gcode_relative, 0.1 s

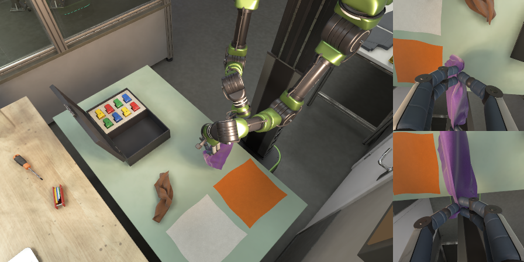R 387 77 1095, 0 0 -100, 0 -100 0, 0, tips 0 -8 144, 12 9 146, -12 8 146. L 575 82 1097, 0 -1 -100, 1 -100 1, 0, tips 0 8 144, 12 -8 145, -12 -7 146. Base. Camera 1015 444 2084, -39 -39 -83, -74 67 3

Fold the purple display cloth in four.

T1 G91 G1 X-0.1 Y-3.1 Z-6.0
T2 G91 G1 X-0.1 Y-3.1 Z-6.0
